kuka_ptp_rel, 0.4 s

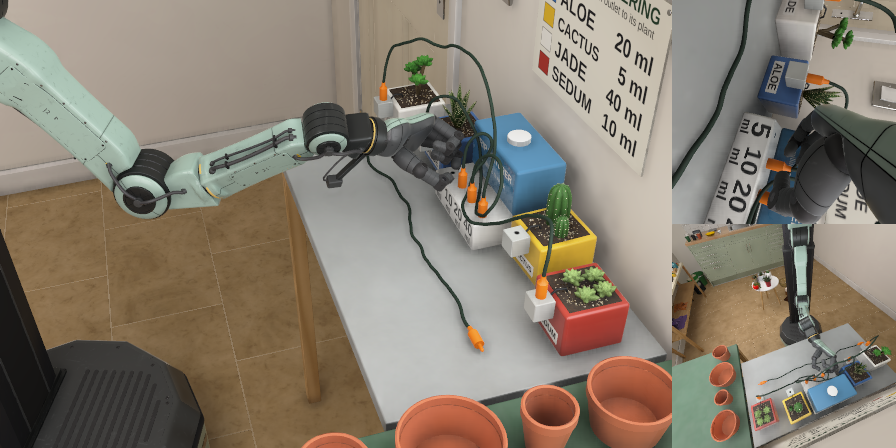R joints 1 30 87 28 -54 -97, 858 50 82, 83 -26 -49, 31 95 3, 13, tips 22 34 129, 23 79 131, 8 53 89, -13 48 82. Torso joints 532. Camera 792 -1160 907, -10 79 -61, 99 9 -5

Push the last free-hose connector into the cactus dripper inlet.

PTP_REL {A1 3.38, A2 -4.02, A3 17.95, A4 -2.56, A5 -13.46, A6 7.26}
GRIP(13.2)
SET_ring({ring_x 0.0, ring_y 0.2, ring_z -1.1})
